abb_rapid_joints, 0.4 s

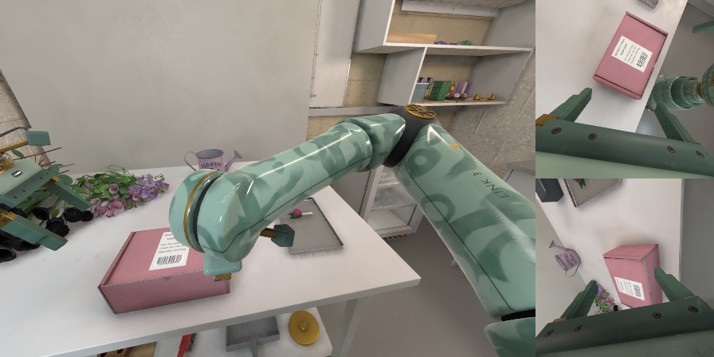R joints 121 25 -95 129 108 -115 63, 457 -72 1088, 64 -5 -76, -74 20 -64, 98. L joints 95 31 -53 66 144 -132 -4, 593 183 1119, -2 -48 -88, -100 1 1, 110. Torso joints 294. Base. Head -24 27. Camera 168 -38 1359, 81 -37 -45, -41 -91 0
T_ROB_R: MoveAbsJ [121.0,25.2,-94.8,128.6,107.8,-114.5,63.3], vmax, fine, tool0;
T_ROB_R: g_MoveTo 97.9;
T_ROB_L: MoveAbsJ [94.5,30.5,-52.5,65.7,144.2,-131.5,-3.9], vmax, fine, tool0;
T_ROB_L: g_MoveTo 110.0;
Set_torso [293.5];
Set_base [0.0,0.0,0.0];
Set_head [-24.4,26.8];

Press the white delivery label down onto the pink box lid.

T_ROB_R: MoveAbsJ [121.7,42.6,-88.3,128.6,117.3,-112.7,45.2], vmax, fine, tool0;
T_ROB_R: g_MoveTo 109.5;
T_ROB_L: MoveAbsJ [95.6,30.5,-52.7,63.5,145.0,-133.0,-4.5], vmax, fine, tool0;
Set_torso [292.3];
